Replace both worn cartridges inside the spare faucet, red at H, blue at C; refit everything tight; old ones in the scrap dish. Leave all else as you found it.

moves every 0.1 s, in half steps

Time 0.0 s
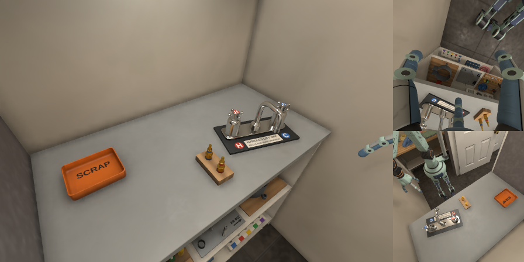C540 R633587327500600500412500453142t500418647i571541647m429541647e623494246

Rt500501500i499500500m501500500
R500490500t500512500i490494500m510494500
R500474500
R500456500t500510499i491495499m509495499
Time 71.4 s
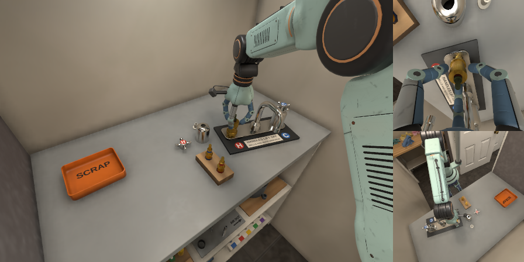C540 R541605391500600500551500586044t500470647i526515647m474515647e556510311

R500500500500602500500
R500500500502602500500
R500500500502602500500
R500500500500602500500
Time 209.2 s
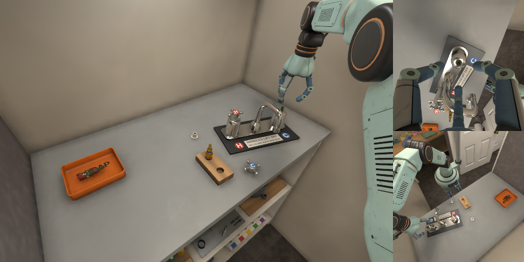C540 R589586407500600500523500403062t500461646i534520647m466519647e575517321

R500518500
R500540500498500500500
R500554500
R500556502
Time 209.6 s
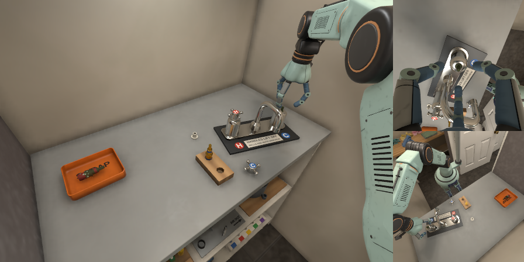C540 R590594407500600500523499403062t500461646i534520647m466519647e575518322

R500556500
R500550500
R500536500
R500522500500498500500t500504500i496497500m505497500
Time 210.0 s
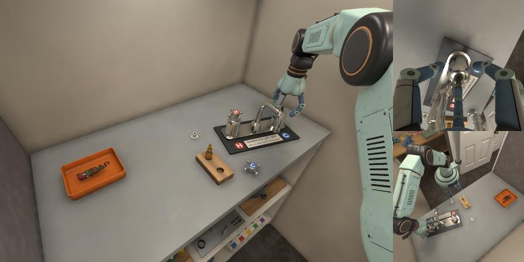C540 R590604407500600499523499403062t500461646i534520647m466519647e575520324

R500510500
R500504500t500504500i496497500m505497500
R500502500t500504500i496498500m505497500
Rt500504500i496498500m505497500
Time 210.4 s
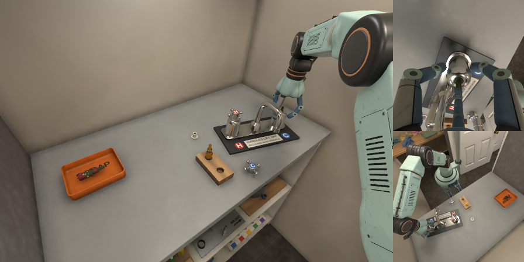C540 R590606407500600500524499403051t500466646i530517647m471516647e575520324

Rt500504500i496498500m501500500
Rt500504500i496498500
Rt500504500i499499500
R500500500t500501500i498499499m503498499
Rt500509497i487492495m516491494
Rt500519492i475485487m527484487
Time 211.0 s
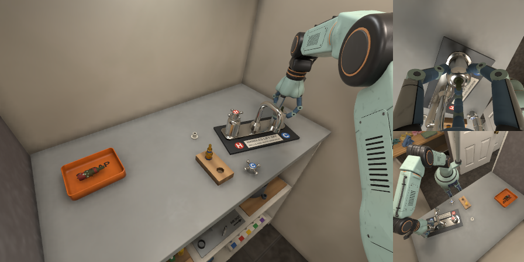C540 R589606407500600499524499403043t500471646i526514646m474515646e575520324

Rt500525488i468482481m533481481
hold
Ri469483482
R500498500500490500500
R500498500502478500500
R500498500502470500500
